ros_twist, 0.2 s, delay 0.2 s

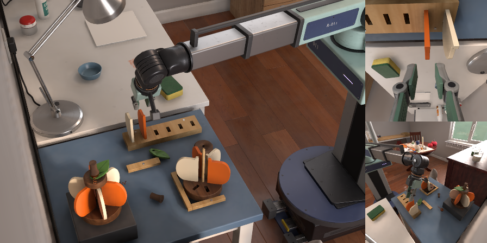R 814 61 148, 1 -46 -89, 100 2 0, 26. Base. Camera 1128 1289 1217, -25 -70 -67, -94 34 -1

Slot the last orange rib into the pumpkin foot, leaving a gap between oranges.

twist: {linear: {x: -0.002, y: -0.014, z: -0.026}, angular: {x: 0.00, y: 0.00, z: 0.00}}
gripper: {position: 0.026}
cmd_vel: {linear: {x: 0.000, y: 0.000}, angular: {z: 0.00}}
